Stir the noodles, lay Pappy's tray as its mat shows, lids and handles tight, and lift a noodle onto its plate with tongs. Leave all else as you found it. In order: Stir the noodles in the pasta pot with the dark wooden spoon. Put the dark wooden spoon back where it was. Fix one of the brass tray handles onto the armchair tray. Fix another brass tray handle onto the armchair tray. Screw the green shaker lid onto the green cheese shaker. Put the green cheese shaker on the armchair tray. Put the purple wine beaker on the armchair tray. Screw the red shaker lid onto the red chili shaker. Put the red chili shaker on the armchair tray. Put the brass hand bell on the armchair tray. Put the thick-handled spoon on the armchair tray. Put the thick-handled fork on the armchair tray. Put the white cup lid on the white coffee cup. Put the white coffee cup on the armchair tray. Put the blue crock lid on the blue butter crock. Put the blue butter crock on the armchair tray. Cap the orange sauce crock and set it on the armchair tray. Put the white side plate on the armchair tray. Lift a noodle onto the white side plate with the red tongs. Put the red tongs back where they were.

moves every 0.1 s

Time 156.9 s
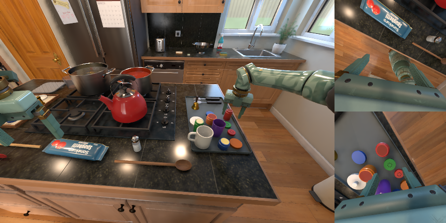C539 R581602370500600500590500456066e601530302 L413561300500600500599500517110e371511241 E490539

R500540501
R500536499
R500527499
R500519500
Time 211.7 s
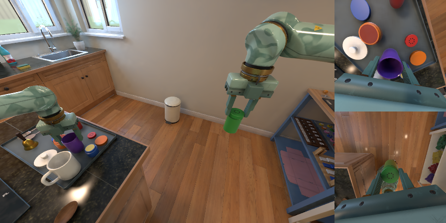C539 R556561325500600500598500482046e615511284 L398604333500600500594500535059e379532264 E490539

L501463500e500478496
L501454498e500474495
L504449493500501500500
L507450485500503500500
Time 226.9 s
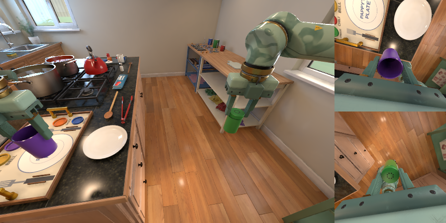C539 R556561325500600500598500482046e615511285 L412561301500600500598500517059e371511241 E490539

B500509498
B499510498
B499511497
B500511497
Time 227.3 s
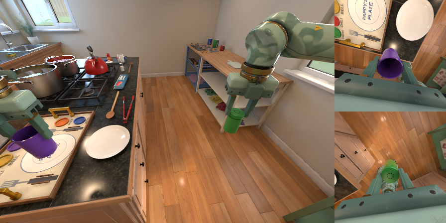C539 R556561325500600500598500482046e616511285 L412561301500600500598500517059e371511241 E490539

B500510498
B500510498
B500510498
B500509497
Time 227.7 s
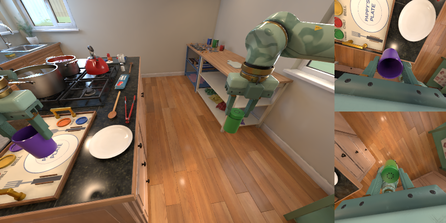C539 R556561325500600500598500482046e616511285 L412561301500600500598500517059e371511241 E490539

B499507498
B499506498
B500505499
B500504499
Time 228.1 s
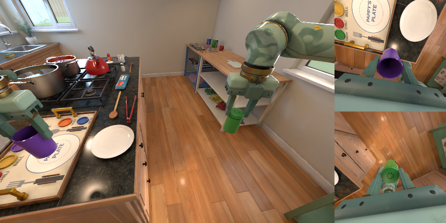C539 R556561325500600500598500482046e615511285 L412561301500600500598500517059e371511241 E490539

hold
hold
B500501500
B500503499
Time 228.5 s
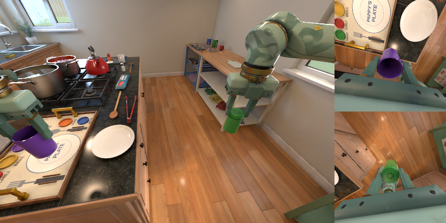C539 R556561325500600500598500482046e615511285 L412561301500600500598500517059e370511241 E490539

B500505499
B500507499
B500508498
B500509497
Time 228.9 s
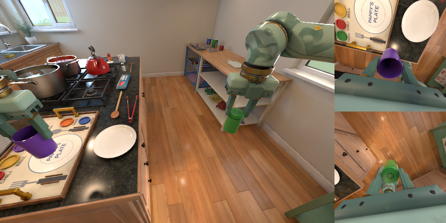C539 R556561325500600500598500482046e615511284 L412561301500600500598500517059e371511241 E490539

B500510498
B500510498
B500510498
B500511497
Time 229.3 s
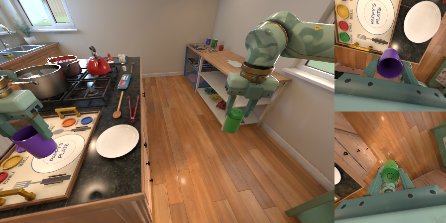C539 R556561325500600500598500482046e616511284 L412561301500600500598500517059e371511241 E490539

B499511497
B499510497
B500509498
B500508498
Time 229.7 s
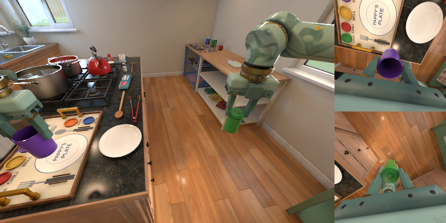C539 R556561325500600500598500482046e616511285 L412561301500600500598500517059e371511241 E490539

B500507498
B500505499
B500504499
hold
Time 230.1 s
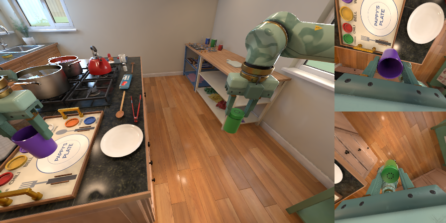C539 R556561325500600500598500482046e616511285 L412561301500600500598500517059e371511241 E490539

B500501500
B500501500
B500503499
B500505499
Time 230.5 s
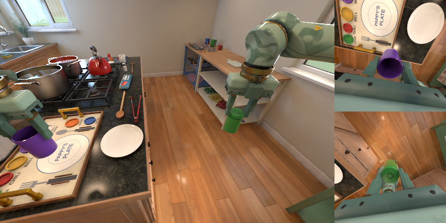C539 R556561325500600500598500482046e615511285 L412561301500600500598500517059e371511241 E490539

B500506499
B500507499
B500508498
B499509497
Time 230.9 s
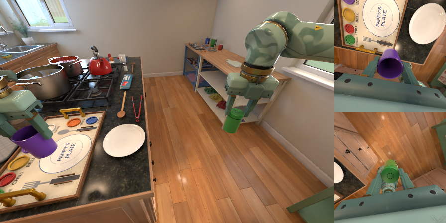C539 R556561325500600500598500482046e616511285 L412561301500600500598500517059e371511240 E490539

B499510497
B500511498
B500511498
B500510497
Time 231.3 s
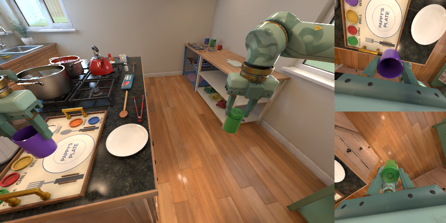C539 R556561325500600500598500482046e615511284 L412561301500600500598500517059e371511241 E490539

B500510497
B500510498
B499509498
B499507498
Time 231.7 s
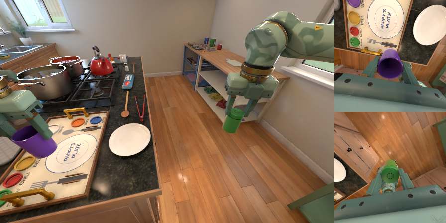C539 R556561325500600500598500482046e616511285 L412561301500600500598500517059e371511241 E490539

B500506498
B500505499
hold
B500501500
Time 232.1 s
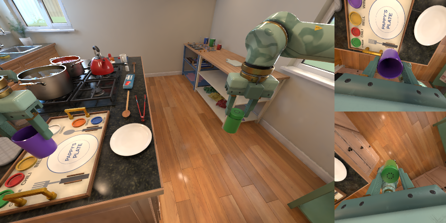C539 R556561325500600500598500482046e616511284 L412561301500600500598500517059e371511241 E490539

B500501500
B500502499
B500504499
B500506499
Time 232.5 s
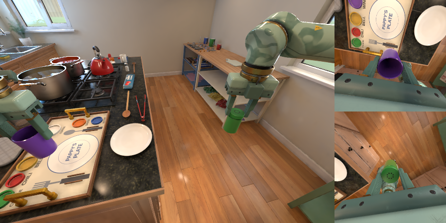C539 R556561325500600500598500482046e615511284 L412561301500600500598500517059e371511241 E490539

B500507499
B500508498
B500508498
B500509497
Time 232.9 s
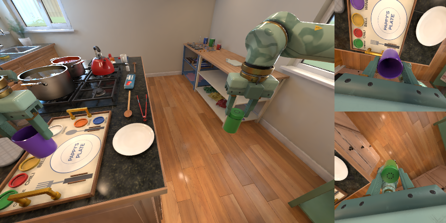C539 R556561325500600500598500482046e615511284 L412561301500600500598500517059e371511241 E490539

B500510497
B499511497
B499511498
B500510498
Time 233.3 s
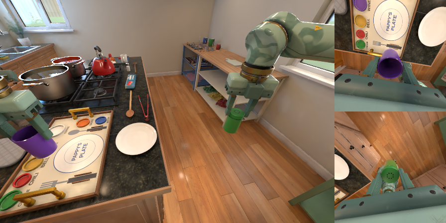C539 R556561325500600500598500482046e616511285 L412561301500600500598500517059e371511241 E490539

B500510498
B500509498
B500508498
B500507498
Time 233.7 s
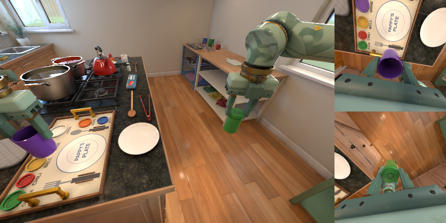C539 R556561325500600500598500482046e616511285 L412561301500600500598500517059e371511241 E490539

B499506498
hold
B500502500
hold
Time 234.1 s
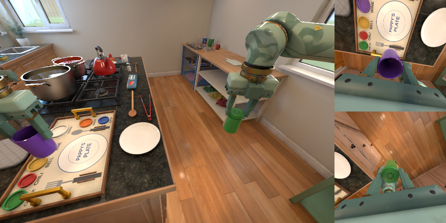C539 R556561325500600500598500482046e615511285 L412561301500600500598500517059e371511241 E490539

B500502500
B500503499
B500504499
B500506498
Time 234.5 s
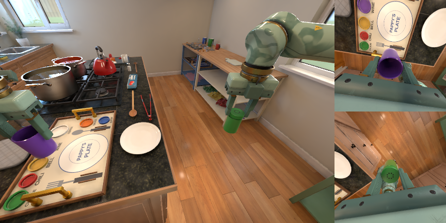C539 R556561325500600500598500482046e616511285 L412561301500600500598500517059e371511241 E490539

B500507498
B500509498
B500509498
B500510497
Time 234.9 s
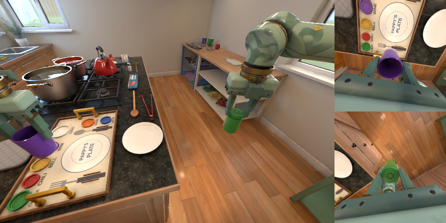C539 R556561325500600500598500482046e616511285 L412561301500600500598500517059e371511241 E490539

B499511497
B499511498
B500510498
B500510498
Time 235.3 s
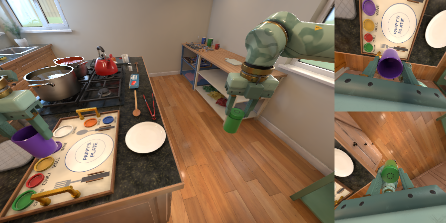C539 R556561325500600500598500482046e616511285 L412561301500600500598500517059e371511241 E490539

B500509497
B500508498
B500507498
B500506499
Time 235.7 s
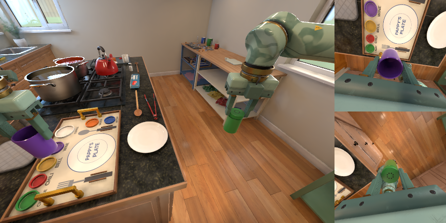C539 R556561325500600500598500482046e616511285 L412561301500600500598500517059e371511241 E490539

B500505499
hold
hold
B500501500
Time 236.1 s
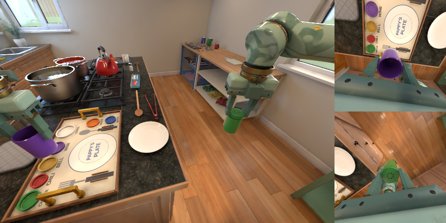C539 R556561325500600500598500482046e616511284 L412561301500600500598500517059e371511241 E490539

B500503499
B499504499
B499505499
B500507498
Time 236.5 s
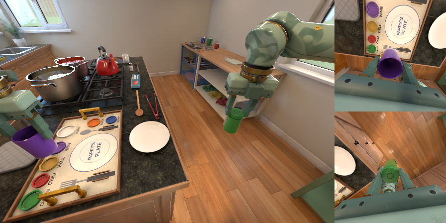C539 R556561325500600500598500482046e616511284 L412561301500600500598500517059e371511241 E490539

B500509497
B500509498
B500510498
B500510498
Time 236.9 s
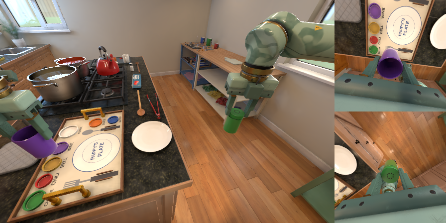C539 R556561325500600500598500482046e616511285 L412561301500600500598500517059e371511241 E490539

B499511497
B499510497
B500510497
B500510498
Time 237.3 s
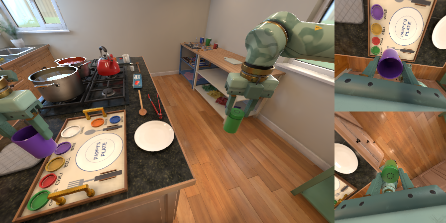C539 R556561325500600500598500482046e616511285 L412561301500600500598500517059e371511241 E490539

B500509498
B500508498
B500506499
B500505499
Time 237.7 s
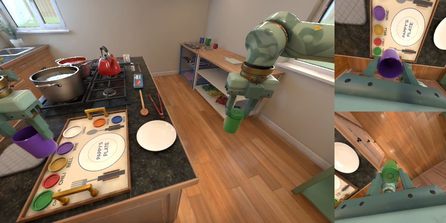C539 R556561325500600500598500482046e616511285 L412561301500600500598500517059e371511241 E490539

B500503499
hold
B500502500
B500504499
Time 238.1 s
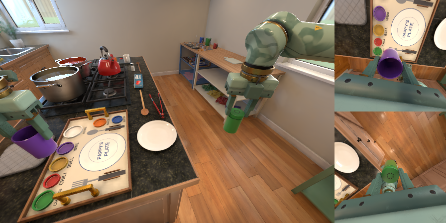C539 R556561325500600500598500482046e615511284 L412561301500600500598500517059e371511241 E490539

B500506498
B499507498
B499508498
B500508498
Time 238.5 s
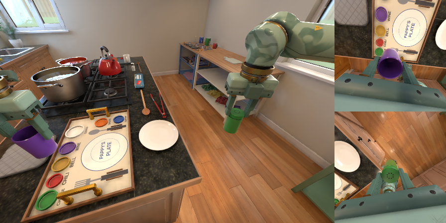C539 R556561325500600500598500482046e616511285 L412561301500600500598500517059e371511241 E490539

B500506499
hold
B500502500
B500502499
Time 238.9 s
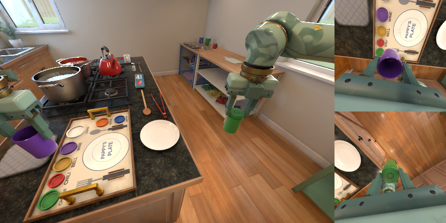C539 R556561325500600500598500482046e615511285 L412561301500600500598500517059e371511241 E490539

B500504499
B499505499
B499507499
B499508499
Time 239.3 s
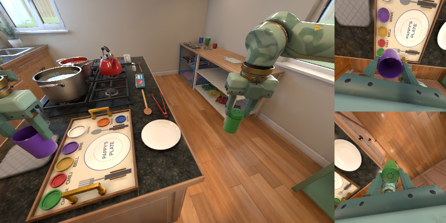C539 R556561325500600500598500482046e616511285 L412561301500600500598500517059e371511241 E490539

B499509498
B498509498
B498510498
B498510498
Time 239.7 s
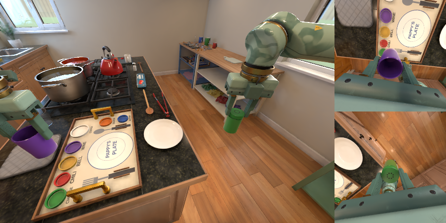C539 R556561325500600500598500482046e616511285 L412561301500600500598500517059e371511241 E490539

B498510498
B498510498
B499510498
B499509498
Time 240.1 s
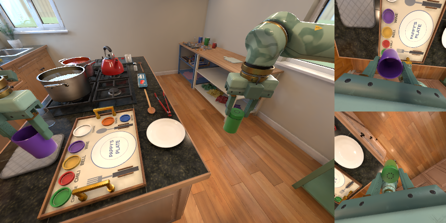C539 R556561325500600500598500482046e616511285 L412561301500600500598500517059e371511241 E490539

B499508499
B499507499
B499505499
B499504499
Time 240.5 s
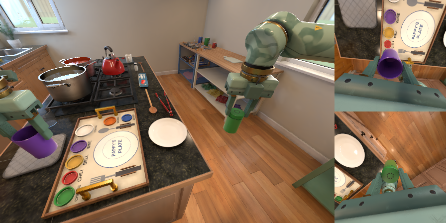C539 R556561325500600500598500482046e616511285 L412561301500600500598500517059e371511241 E490539

hold
hold
B500501500
B500503499
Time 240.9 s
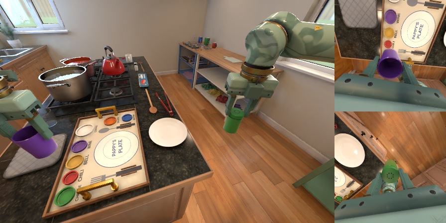C539 R556561325500600500598500482046e615511284 L412561301500600500598500517059e371511241 E490539

B499505499
R499499499 B499506499
B499507499
B499508498
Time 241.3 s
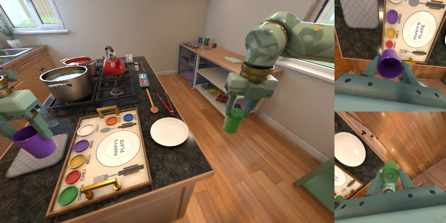C539 R556561325500600500598500482046e616511285 L412561301500600500598500517059e371511241 E490539

B498509498
B498510498
B498511498
B498511498
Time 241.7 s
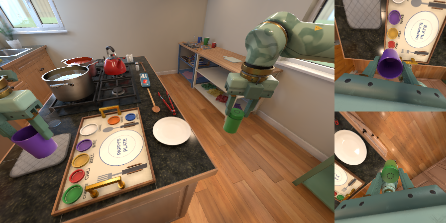C539 R556561325500600500598500482046e616511285 L412561301500600500598500517059e371511241 E490539

B499510498
B499510498
B499509498
B498508498
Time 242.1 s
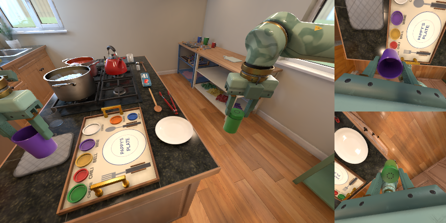C539 R556561325500600500598500482046e615511284 L412561301500600500598500517059e371511240 E490539

B499507499
B499506499
B499505499
hold
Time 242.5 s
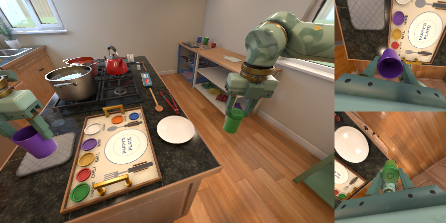C539 R556561325500600500598500482046e616511284 L412561301500600500598500517059e371511241 E490539

B500501500
B500501500
B500502499
B499504499
